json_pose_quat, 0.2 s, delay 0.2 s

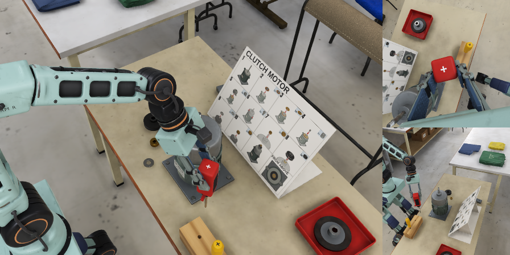R 435 -127 324, 24 -36 -90, -85 -53 -1, 41. Base. Camera 140 -520 1130, 33 52 -79, 84 -54 0
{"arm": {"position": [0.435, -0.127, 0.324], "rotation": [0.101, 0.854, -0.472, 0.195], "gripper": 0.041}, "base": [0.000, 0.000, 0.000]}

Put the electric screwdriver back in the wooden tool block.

{"arm": {"position": [0.405, -0.153, 0.294], "rotation": [0.134, 0.771, -0.598, 0.173], "gripper": 0.028}}
